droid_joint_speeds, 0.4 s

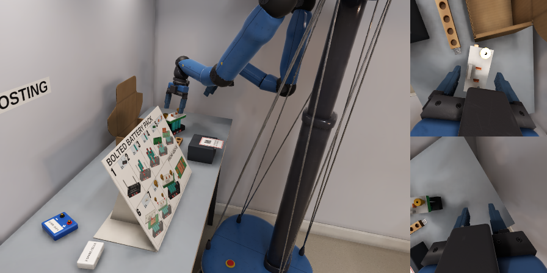R joints 6 -8 117 0 -85 0, 470 -257 171, 42 -4 -91, -10 -99 0, 45. L joints -32 31 60 -13 -96 113, 546 -14 129, 4 24 -97, 99 -14 1, 80. Torso joints 804. Base. Camera -141 1166 652, 35 -83 -44, -90 -43 10

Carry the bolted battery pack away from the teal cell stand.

[0.00, 0.00, 0.00, 0.00, 0.00, 0.00, 0.52, 0.00, 0.04, -0.34, 0.00, 0.30, 0.05, 0.15, 0.000, 0.000, 0.000, 0.000]
